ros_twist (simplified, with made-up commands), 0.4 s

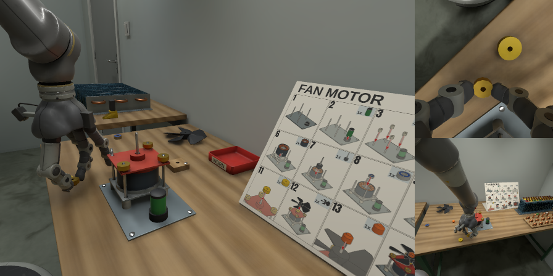R 339 -317 841, 4 3 -100, 79 61 5, 19, tips 0 -24 176, 30 94 177, 0 18 178, -30 94 177. Camera 223 -852 1111, 66 67 -33, 73 -69 5

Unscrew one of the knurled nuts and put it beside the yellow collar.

twist: {linear: {x: -0.001, y: -0.006, z: -0.045}, angular: {x: 0.00, y: 0.00, z: 0.00}}
gripper: {position: 0.003}
thumb: {thumb_x: 0.000, thumb_y: 0.000, thumb_z: 0.000}
index: {index_x: 0.000, index_y: 0.000, index_z: 0.000}
middle: {middle_x: 0.000, middle_y: 0.000, middle_z: 0.000}
ring: {ring_x: 0.000, ring_y: 0.003, ring_z: -0.001}
